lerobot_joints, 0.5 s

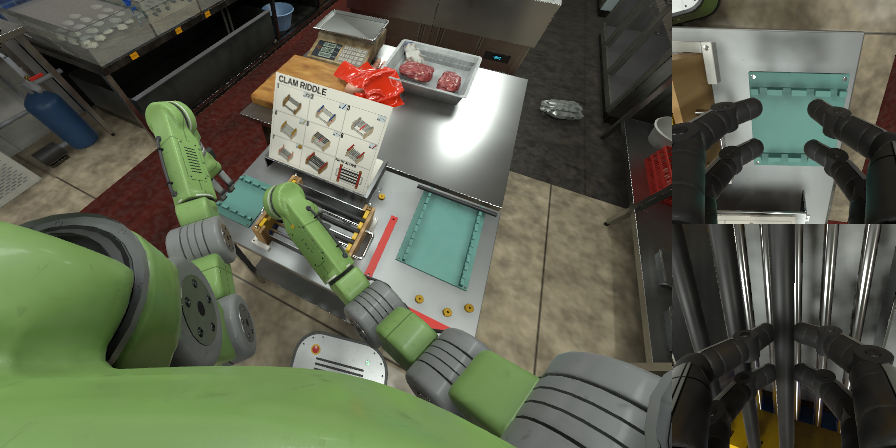R joints -53 21 20 64 121 119 22, 470 183 88, 33 -8 -94, -91 22 -34, 11, tips 19 -13 146, 18 14 146, -18 14 146, -18 -13 146. L joints 36 5 68 36 126 140 -14, 478 482 167, 0 0 -100, 24 97 0, 34, tips 18 25 147, 18 -25 147, -18 -24 146, -18 25 147. Torso joints 759. Base. Head 13 60. Camera 98 18 781, 49 11 -87, 23 -97 0
{"right_j1.pos": -52.7, "right_j2.pos": 21.0, "right_j3.pos": 20.4, "right_j4.pos": 64.3, "right_j5.pos": 121.0, "right_j6.pos": 119.5, "right_j7.pos": 22.3, "right_grip.pos": 9, "right_thumb_x.pos": 18.6, "right_thumb_y.pos": -13.0, "right_thumb_z.pos": 146.2, "right_index_x.pos": 18.4, "right_index_y.pos": 13.9, "right_index_z.pos": 146.1, "right_middle_x.pos": -18.4, "right_middle_y.pos": 13.8, "right_middle_z.pos": 146.3, "right_ring_x.pos": -18.4, "right_ring_y.pos": -13.1, "right_ring_z.pos": 146.3, "left_j1.pos": 35.6, "left_j2.pos": 5.2, "left_j3.pos": 67.7, "left_j4.pos": 36.3, "left_j5.pos": 125.9, "left_j6.pos": 140.4, "left_j7.pos": -13.7, "left_grip.pos": 27, "left_thumb_x.pos": 18.4, "left_thumb_y.pos": 25.1, "left_thumb_z.pos": 147.0, "left_index_x.pos": 18.4, "left_index_y.pos": -24.5, "left_index_z.pos": 146.6, "left_middle_x.pos": -18.4, "left_middle_y.pos": -24.5, "left_middle_z.pos": 146.5, "left_ring_x.pos": -18.4, "left_ring_y.pos": 25.2, "left_ring_z.pos": 146.7, "t1.pos": 759.0, "forward.pos": 0.0, "left.pos": 0.0, "turn_left.pos": 0.0, "pan.pos": 13.1, "tilt.pos": 59.9}

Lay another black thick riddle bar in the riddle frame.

{"right_j1.pos": -52.7, "right_j2.pos": 20.9, "right_j3.pos": 20.4, "right_j4.pos": 64.4, "right_j5.pos": 121.0, "right_j6.pos": 119.5, "right_j7.pos": 22.2, "right_grip.pos": 12, "right_thumb_x.pos": 18.6, "right_thumb_y.pos": -15.6, "right_thumb_z.pos": 146.7, "right_index_x.pos": 18.4, "right_index_y.pos": 15.1, "right_index_z.pos": 146.2, "right_middle_x.pos": -18.4, "right_middle_y.pos": 14.9, "right_middle_z.pos": 146.3, "right_ring_x.pos": -18.4, "right_ring_y.pos": -15.7, "right_ring_z.pos": 146.7, "left_j1.pos": 35.6, "left_j2.pos": 5.2, "left_j3.pos": 67.7, "left_j4.pos": 36.3, "left_j5.pos": 125.9, "left_j6.pos": 140.4, "left_j7.pos": -13.7, "left_grip.pos": 27, "left_thumb_x.pos": 18.4, "left_thumb_y.pos": 24.5, "left_thumb_z.pos": 146.6, "left_index_x.pos": 18.4, "left_index_y.pos": -25.2, "left_index_z.pos": 146.7, "left_middle_x.pos": -18.4, "left_middle_y.pos": -25.2, "left_middle_z.pos": 146.6, "left_ring_x.pos": -18.4, "left_ring_y.pos": 25.5, "left_ring_z.pos": 146.8, "t1.pos": 759.1, "forward.pos": 0.1, "left.pos": 0.0, "turn_left.pos": 0.0, "pan.pos": 13.0, "tilt.pos": 59.7}
